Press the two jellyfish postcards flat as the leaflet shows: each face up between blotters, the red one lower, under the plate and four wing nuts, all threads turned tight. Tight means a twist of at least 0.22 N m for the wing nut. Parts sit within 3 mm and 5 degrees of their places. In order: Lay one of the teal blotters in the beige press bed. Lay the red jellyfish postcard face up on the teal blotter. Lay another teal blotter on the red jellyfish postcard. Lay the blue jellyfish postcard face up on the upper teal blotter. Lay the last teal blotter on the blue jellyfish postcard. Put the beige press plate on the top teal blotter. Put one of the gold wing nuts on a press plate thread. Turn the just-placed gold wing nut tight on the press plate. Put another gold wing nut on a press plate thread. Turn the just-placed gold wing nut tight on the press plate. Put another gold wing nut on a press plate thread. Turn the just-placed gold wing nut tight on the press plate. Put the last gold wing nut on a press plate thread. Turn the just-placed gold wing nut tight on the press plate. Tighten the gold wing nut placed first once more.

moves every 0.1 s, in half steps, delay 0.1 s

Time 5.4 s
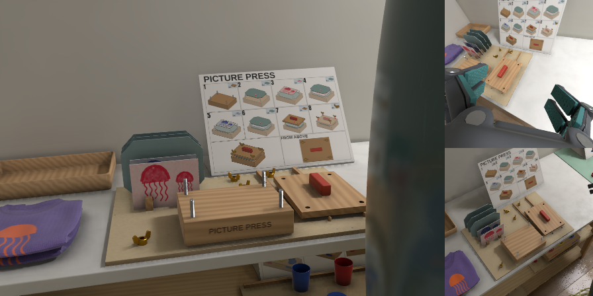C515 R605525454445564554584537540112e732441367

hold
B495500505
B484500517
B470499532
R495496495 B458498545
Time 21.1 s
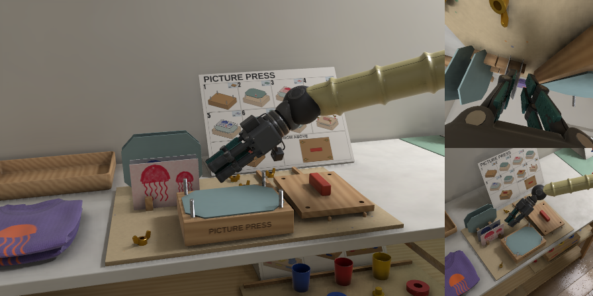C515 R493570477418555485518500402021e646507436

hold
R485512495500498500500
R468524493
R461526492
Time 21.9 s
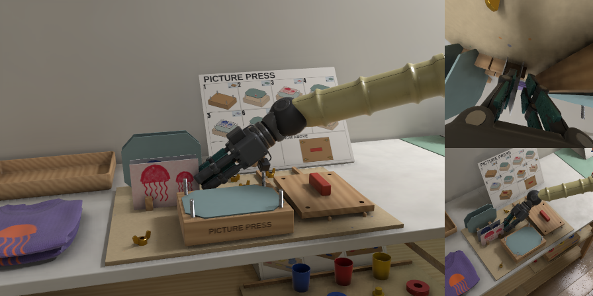C515 R486576475418554484519501402021e639511437

R500500500500500500479
hold
hold
hold
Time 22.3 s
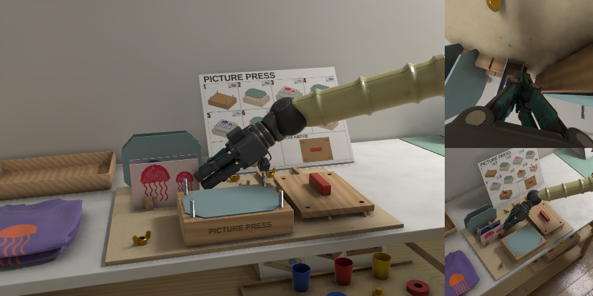C515 R486576475418554484520501402001e639512437

hold
hold
R500476498
R500450498498500498500
R506426492487504497500
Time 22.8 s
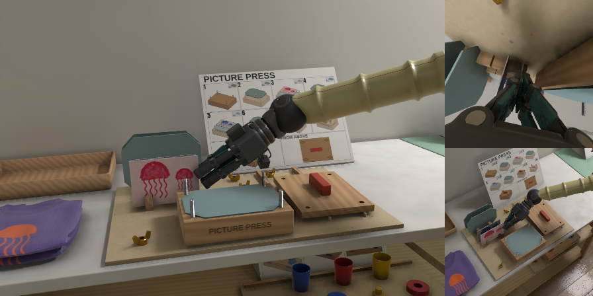C515 R485572475418554484519501402001e639510437

R515414484474506494500
R527412475456510487500
R536420469443514482500e517442494
R539432464436514480500e519448492
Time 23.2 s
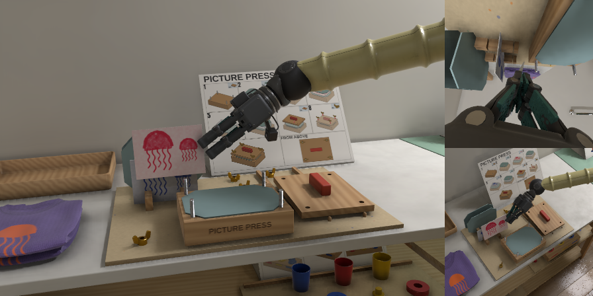C515 R490554471420555476511475404001e642496436

R541440464435514478500e516448490
R541452464436514474500e512456491
R541462464438514469500
R541476464439514469500
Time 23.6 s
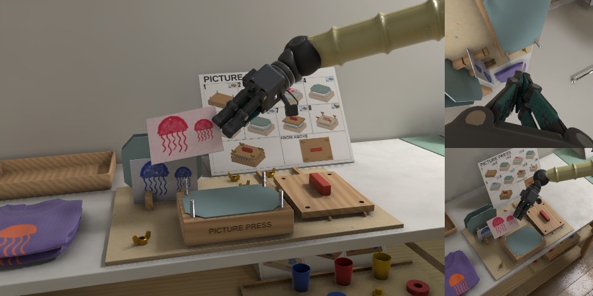C515 R499542463427554459492433426001e646485434

R541488464439514467500
R541500464440514462500
R539508466444512462500
R536514467451510464500e494492499
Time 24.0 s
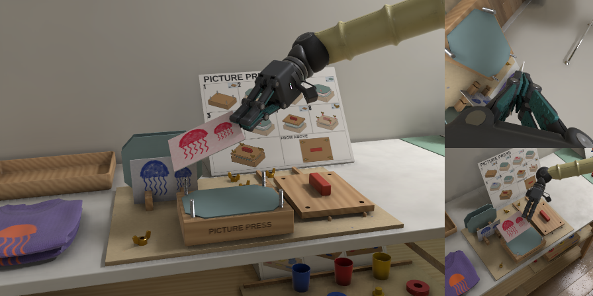C515 R509540455435551444464414464001e647477432

R531518472458508469500
R521526483472504478500
R508530492487502489500
R501522496
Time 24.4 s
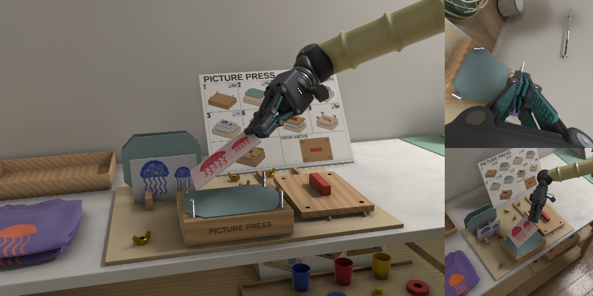C515 R515545451442547434446417488001e646476432

hold
hold
hold
R495518495498496500500
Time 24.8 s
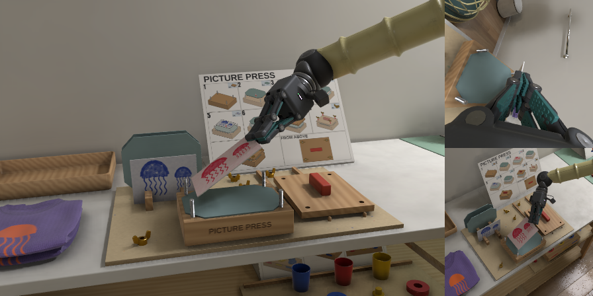C515 R515547450442547434445417489001e646477432

R494534491497494503500
R492538494
R497528497
R500514498
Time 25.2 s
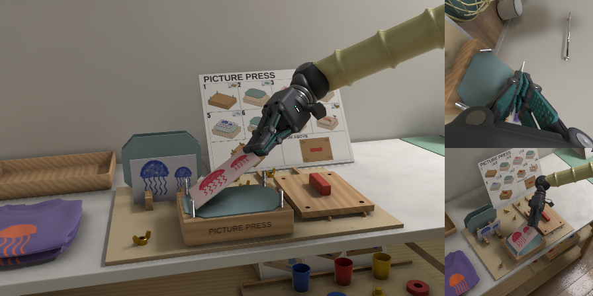C515 R514553449443545431446416489001e644481433

hold
hold
hold
R500500498500500500512
hold
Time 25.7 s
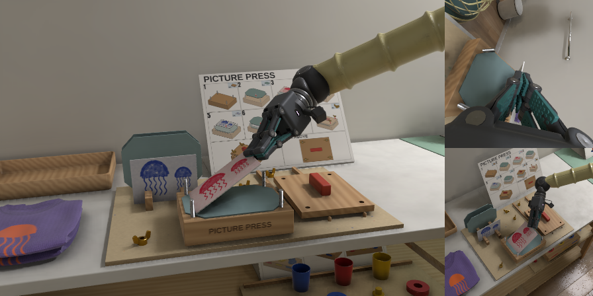C515 R514554449443546432446416489001e643482434

hold
hold
R507512503
R522538505
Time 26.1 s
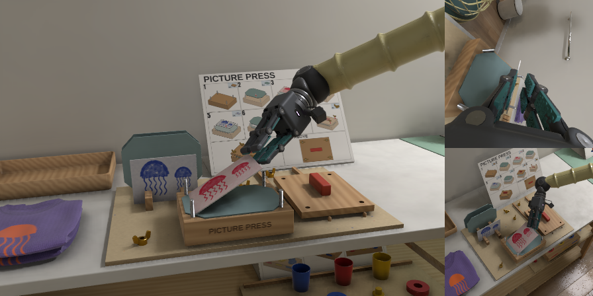C515 R514555449443546432446416489018e643482434

R528556506
R524560505
R523548503
R528524504e520520499
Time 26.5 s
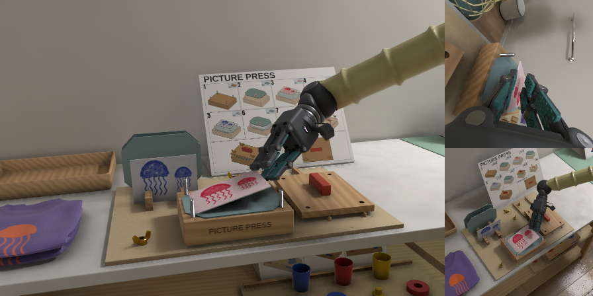C515 R519565450443545432447416489018e645487434

R534504506
R541494507
R538478506
R530462503
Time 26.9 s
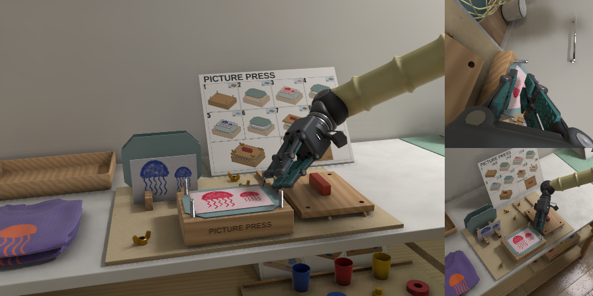C515 R526568452443545432447416489018e651489433

R519462504
R509482502
hold
hold
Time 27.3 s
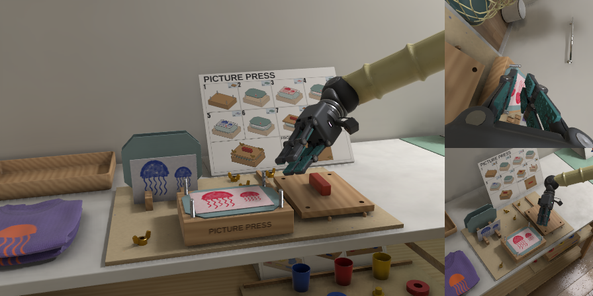C515 R531561453443546432446416489018e655485432

hold
R476502487507506494495
R451508476514514489491
R436510470517518484500
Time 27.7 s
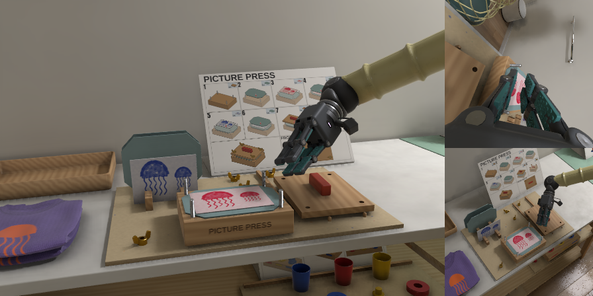C515 R529562452442548434445417489016e655484432

R433512468521520483492
R431512469521522483500
R436512470519520483500e445438492
R441516475516514488500e443456495
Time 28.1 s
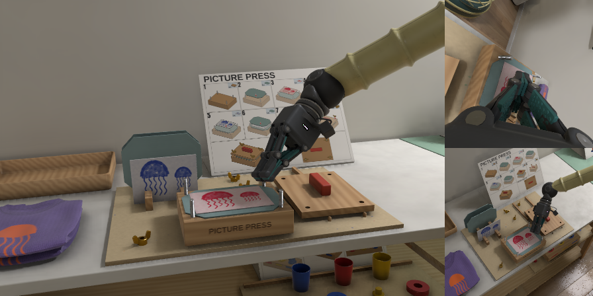C515 R515565445440563450434426487000e646471431

R447520483511508493500e447478500
R456522487
R466518494502502498500
R483512496500502500500
